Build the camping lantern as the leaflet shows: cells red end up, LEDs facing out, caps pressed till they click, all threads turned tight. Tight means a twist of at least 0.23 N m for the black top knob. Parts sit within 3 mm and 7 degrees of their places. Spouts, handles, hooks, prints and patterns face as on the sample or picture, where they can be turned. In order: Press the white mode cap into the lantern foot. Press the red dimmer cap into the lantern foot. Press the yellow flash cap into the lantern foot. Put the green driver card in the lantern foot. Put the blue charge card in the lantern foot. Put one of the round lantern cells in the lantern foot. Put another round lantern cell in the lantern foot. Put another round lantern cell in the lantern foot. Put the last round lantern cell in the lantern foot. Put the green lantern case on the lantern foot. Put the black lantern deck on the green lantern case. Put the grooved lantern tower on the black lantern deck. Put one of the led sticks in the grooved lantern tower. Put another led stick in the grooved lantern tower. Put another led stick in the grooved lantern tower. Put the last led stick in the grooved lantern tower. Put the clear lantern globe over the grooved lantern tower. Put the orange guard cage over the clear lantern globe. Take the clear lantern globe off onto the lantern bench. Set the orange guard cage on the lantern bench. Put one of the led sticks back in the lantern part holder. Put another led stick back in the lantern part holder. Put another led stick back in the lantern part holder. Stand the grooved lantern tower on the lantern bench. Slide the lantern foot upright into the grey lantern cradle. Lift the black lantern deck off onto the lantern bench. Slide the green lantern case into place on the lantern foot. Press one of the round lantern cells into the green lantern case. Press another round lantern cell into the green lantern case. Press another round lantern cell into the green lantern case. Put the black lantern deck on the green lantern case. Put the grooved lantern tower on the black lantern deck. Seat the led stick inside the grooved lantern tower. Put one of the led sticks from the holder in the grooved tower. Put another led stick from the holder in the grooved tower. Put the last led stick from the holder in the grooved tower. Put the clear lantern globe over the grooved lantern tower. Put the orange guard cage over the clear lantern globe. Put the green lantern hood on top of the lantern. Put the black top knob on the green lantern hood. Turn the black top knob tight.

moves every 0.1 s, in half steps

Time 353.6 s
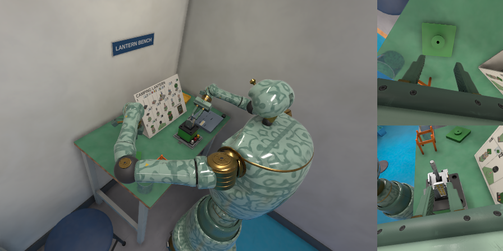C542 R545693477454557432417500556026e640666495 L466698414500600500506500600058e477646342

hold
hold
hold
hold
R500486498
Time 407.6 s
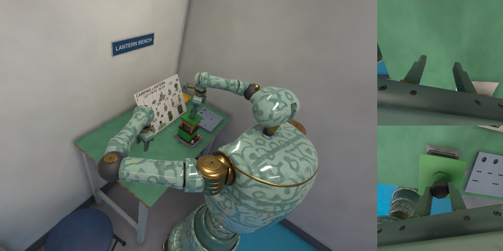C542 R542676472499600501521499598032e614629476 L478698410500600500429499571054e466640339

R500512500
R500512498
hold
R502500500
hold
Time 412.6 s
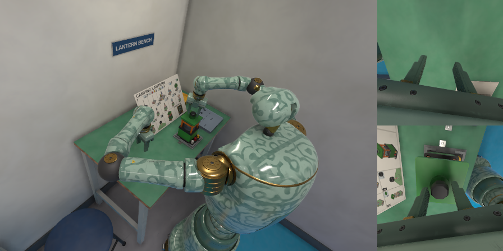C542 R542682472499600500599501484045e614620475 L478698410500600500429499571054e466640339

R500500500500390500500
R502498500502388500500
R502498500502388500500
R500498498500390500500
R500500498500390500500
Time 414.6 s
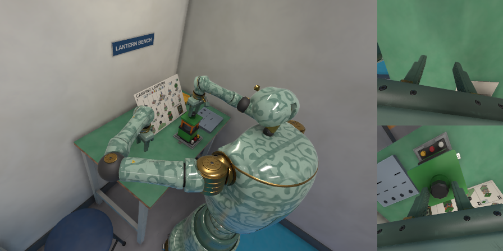C542 R542682472499600501436500423045e611649472 L478698410500600500429500571054e466640339

R502498500500390500500e500498502
R502500500502390500500e500500500
R500500500502388500500
R500498500502388500500
R500498500502398500500
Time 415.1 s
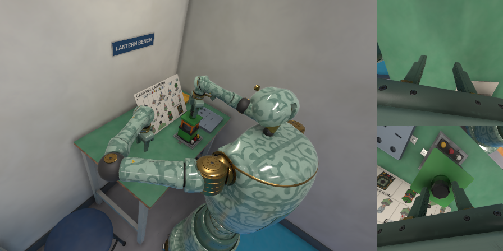C542 R542682472499600501535501406045e611651471 L478698410500600500429499571054e466640339

R500498498500436500500
hold
hold
R502500500500500500484
hold
hold
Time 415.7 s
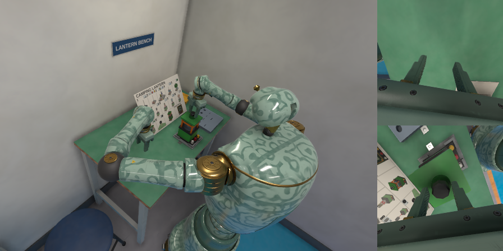C542 R542682472499600500560501420045e610653470 L478698410500600500429499571054e466640339

hold
hold
hold
R500500500500508500500
R500500500500546500494
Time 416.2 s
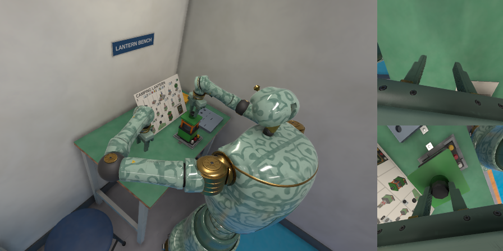C542 R542682472499600500558501419034e610653470 L478698410500600500429499571054e466640339

R500500500500588500500
R500500500498608500500
R500500500498612500500
R500500498498610500500
R502500498498610500500e507474509
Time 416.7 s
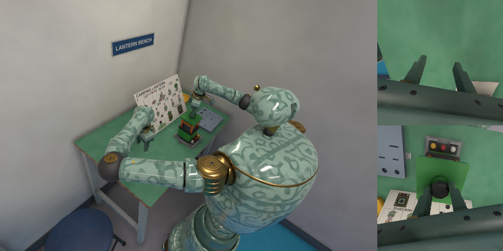C542 R542682472499600501468501405034e613644474 L478698410500600500429499571054e466640339

R502500498496610501500
R500500498496610501500
R500500498496610503500
R500500498498612502500
R500500498498612502500
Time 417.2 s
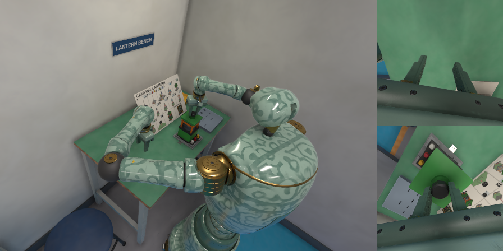C542 R542682472500600501402500480034e614635475 L478698410500600500429499571054e466640339

R500500498498612502500
R500500498498610502500
R500500498498610502500
R500500498498610502500
R502500498498610502500
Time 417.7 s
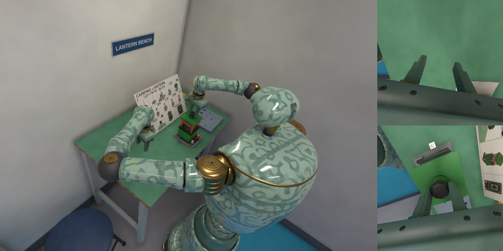C542 R542682472500600501426499568034e614626476 L478698410500600500429499571054e466640339

R502500498500612502500
R502502498500612500500
R502502498500610500500
R502502498500610500500
R502502498500610500500
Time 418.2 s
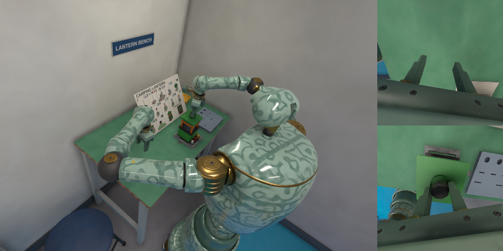C542 R542681472499600501532500595034e614618475 L478698410500600500429499571054e466640339

R502502498500610500500
R502502500500612500500
R502502500500610500500
R502502500500610500500
R504502499500604500500
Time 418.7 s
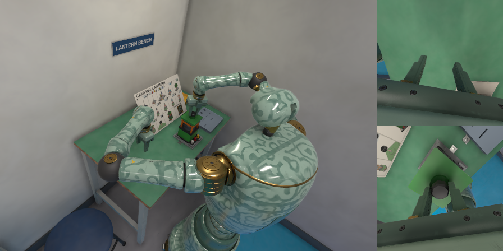C542 R541681472499600501595501530034e613609472 L478698410500600500429499571054e466640339

R504502499500564500500
R502502500500522500500
hold
hold
hold
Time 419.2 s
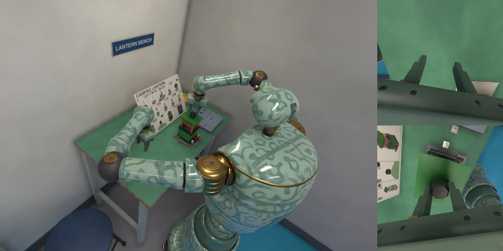C542 R541681472499600501600502491034e612606471 L478698410500600500429499571054e466640339

R504502499500544500500
R504502499500584498500
R502502500500562498500
R504502499500522500500
hold
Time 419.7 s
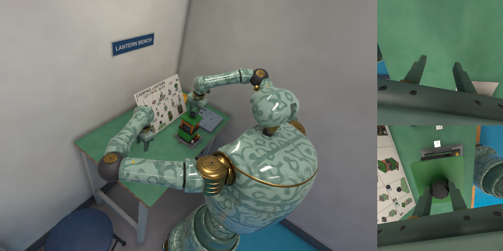C542 R541681472498600501588502452034e611603469 L478698410500600500429499571054e466640339

hold
R502502500
hold
hold
hold
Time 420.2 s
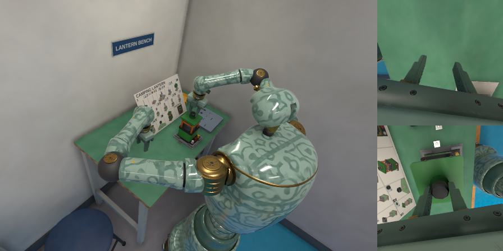C542 R542681472498600501587502451034e611603469 L478698410500600500429499571054e466640339

hold
hold
hold
hold
hold
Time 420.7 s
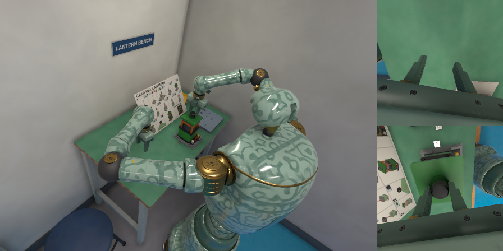C542 R542681472498600501587502451034e611603469 L478698410500600500429499571054e466640339

hold
hold
R502502500500498500512
hold
hold
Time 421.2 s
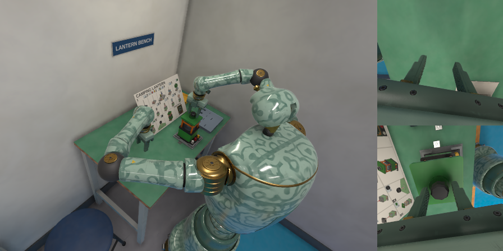C542 R542682472499600501587502451046e611603469 L478698410500600500429499571054e466640339

hold
R500498498500488500500
R500498500500448500500
R500498500500410500500
R500500500500392500500
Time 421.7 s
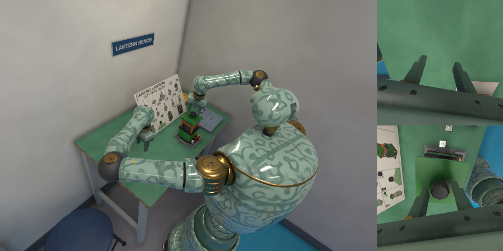C542 R542682472499600501597502476046e612606471 L478698410500600500429499571054e466640339

R502500498500388500500
R502498498500388500500
R500498500500390500500
R500500500500390500500
R500500498500388500500
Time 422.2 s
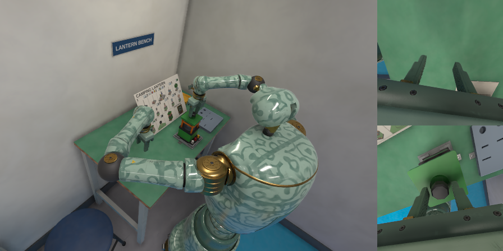C542 R542682472499600500562500578046e614616474 L478698410500600500429499571054e466640338

R500500498500388502500
R500500500500390502500
R500500500502390500500
R500498500502390500500
R500498498500388500500
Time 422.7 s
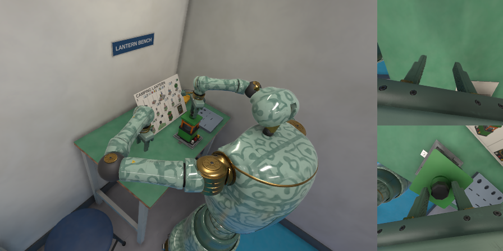C542 R542682472499600501463499593046e615626476 L478698410500600500429499571054e466640339

R502498500500388500500
R502500500502390502500
R500500500502390502500
R500500498502390500500
R500498498500390500500
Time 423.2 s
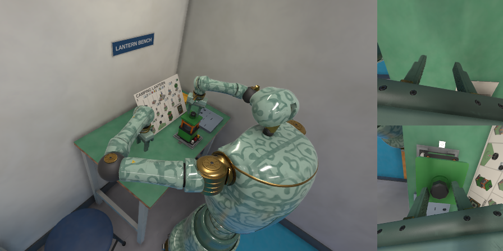C542 R542682472499600501401499515046e614634476 L478698410500600500429499571054e466640339

R500498500500388500500
R500500500502388500500
R500500498502390500500
R500498498502390500500
R500498500502390502500
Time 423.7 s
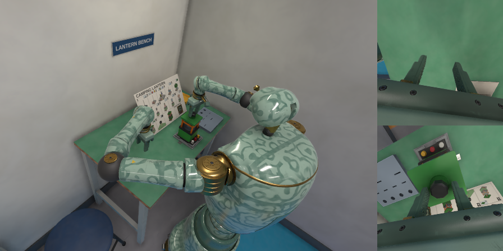C542 R542682472499600501438500422046e613642474 L478698410500600500429499571054e466640339

R500500500500388502500
R502500500500388500500
R500498500502390500500
R500498498502390500500
R500500500502400500500
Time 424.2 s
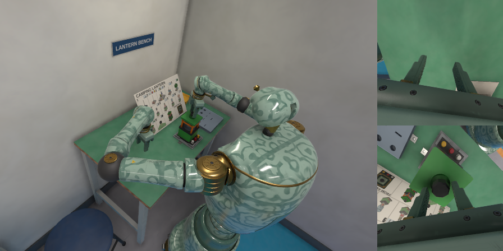C542 R542682472499600500527501404046e611650472 L478698410500600500429499571054e466640339

R500500500502440500500
hold
hold
R502498500500500500483
hold
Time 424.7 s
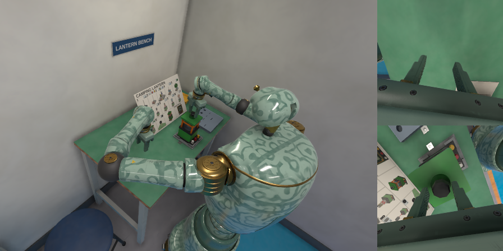C542 R542682472499600501560501420037e610652471 L478698410500600500429499571054e466640339

hold
R500498500500502500500
R500498500500512500500
R500500500500552500495e503490504
R502500500498590500500
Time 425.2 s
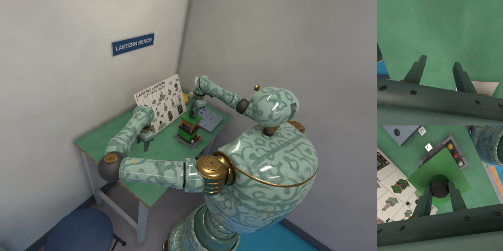C542 R542682472499600501546502411033e611651471 L478698410500600500429499571054e466640339

R502500500498608500500
R502500498498612500500
R502500498496612501500e505472509
R502500498496610501500
R500500498494610501500
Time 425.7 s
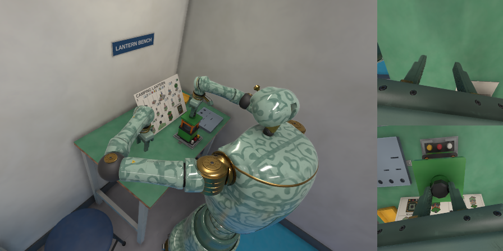C542 R542682472499600503447502415033e613643474 L478698410500600500429499571054e466640339

R500500498494612503500
R499500496496610503500
R499500496496610503500
R499500496497610505500
R499500496499612504500
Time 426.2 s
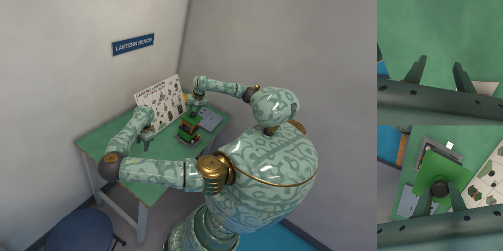C542 R542682472500600501400500503033e614633476 L478698410500600500429499571054e466640339

R499500496499612504500
R499500496499610504500
R499500496500610502500e504480501
R500500498500610502500
R500500498500610502500
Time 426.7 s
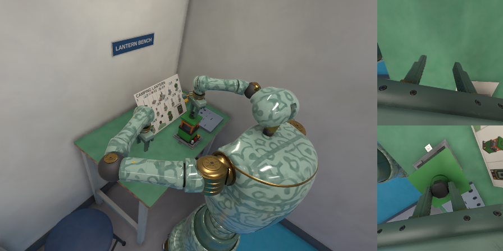C542 R542682472500600500453500588033e614625476 L478698410500600500429499571054e466640339

R500502498500610502500
R500500498500610500500
R500502498500610500500
R500502500500610500500
R500502500500612498500
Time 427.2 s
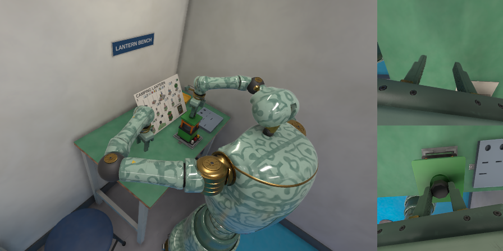C542 R542682472498600500553501585033e614617475 L478698410500600500429499571054e466640339

R500502500500612498500
R500502500500610498500
R502502500500610498500
R502502502500610498500
R502502502500610498500
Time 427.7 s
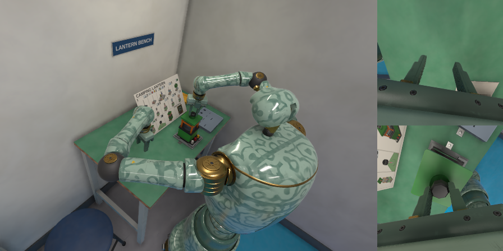C542 R541681472498600500600502497033e612608471 L478698410500600500429499571054e466640338

R504502501500600498500
R504502501500560498500
R504502501500520498500
hold
hold
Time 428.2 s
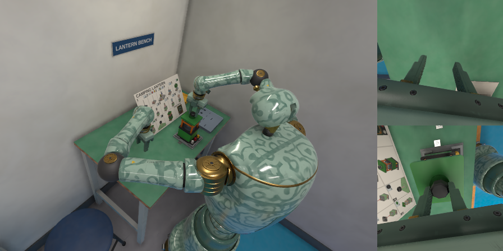C542 R541681472498600500587502451033e611604469 L478698410500600500429499571054e466640339

R504502499
hold
hold
hold
hold
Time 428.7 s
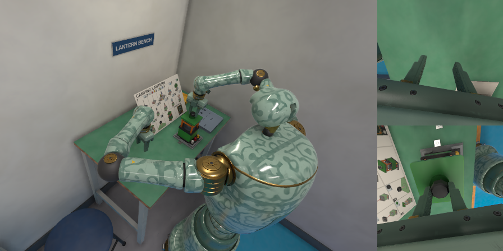C542 R541681472498600500587502451033e611604469 L478698410500600500429499571054e466640339

hold
hold
hold
hold
hold
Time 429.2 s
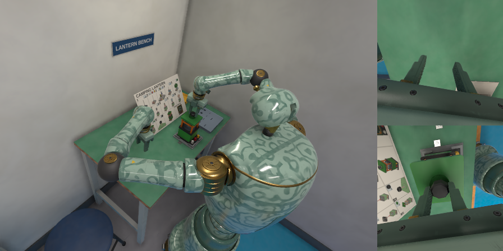C542 R541681472498600500587502451033e611604469 L478698410500600500429499571054e466640339

hold
hold
hold
R504502501500498498512
hold
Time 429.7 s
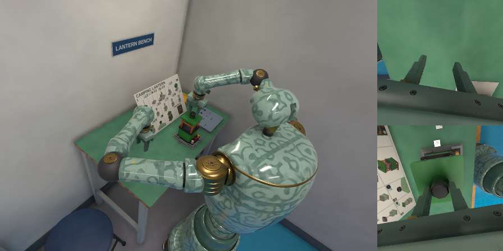C542 R542682472498600500587502451045e611604469 L478698410500600500429499571054e466640339

R502500500500496498500
R500498498500462500500
R500498498500418500500
R502498500500394500500e508526515
R500498500500388500500
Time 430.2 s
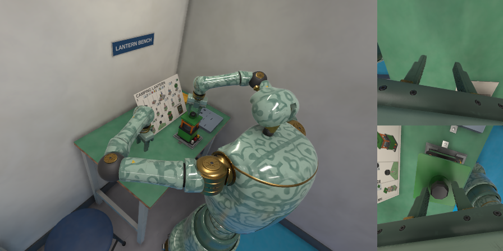C542 R542682472499600500600501500045e612608471 L478698410500600500429499571054e466640338

R500500498502388502500
R500500498500390502500
R500498500500390500500
R500498500500390500500
R500500498502388500500
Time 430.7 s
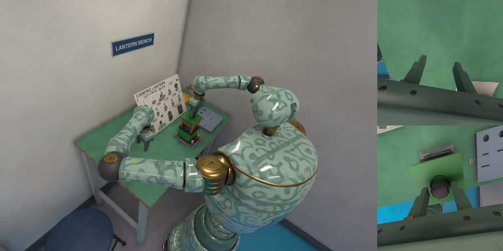C542 R542682472499600500550500587045e614618475 L478698410500600500429499571054e466640339

R500500498502390500500
R502498500500390500500
R502498500500390500500
R500500500500390502500
R500500500500390500500
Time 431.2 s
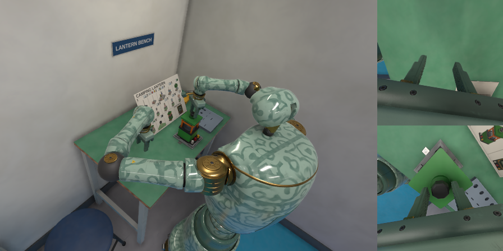C542 R542682472499600500450499587045e615627476 L478698410500600500429499571054e466640339

R500500498502388500500
R500500498502388502500
R500498500500388500500
R500498500500390500500
R500500498502390500500
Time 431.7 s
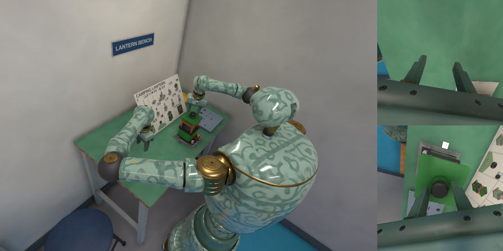C542 R542682472499600500400499500045e614635476 L478698410500600500429499571054e466640339

R502500500502390500500
R500498500502390500500
R500498500500390502500
R500498498500388502500
R500500498502388500500
